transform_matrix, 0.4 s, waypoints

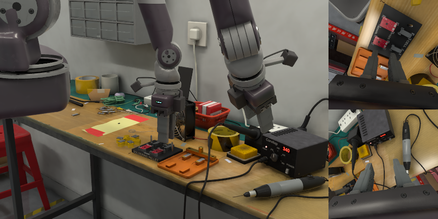R 518 -260 176, 50 26 -82, -1 -95 -31, 44. L 426 -1 64, -2 1 -100, 82 58 -1, 25. Base. Camera -43 -890 451, 44 85 -30, 89 -46 0
right matrix: 0.865 -0.008 0.501 0.518 -0.162 -0.951 0.264 -0.260 0.474 -0.309 -0.824 0.176; gripper: 0.044
left matrix: -0.578 0.816 -0.023 0.426 0.816 0.578 0.009 -0.001 0.020 -0.014 -1.000 0.064; gripper: 0.025
base: 0.000 0.000 0.000

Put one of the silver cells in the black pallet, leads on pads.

right matrix: 0.865 -0.008 0.501 0.518 -0.161 -0.951 0.263 -0.260 0.474 -0.309 -0.825 0.176
left matrix: 0.013 0.993 0.120 0.440 0.997 -0.022 0.071 -0.011 0.073 0.119 -0.990 0.064
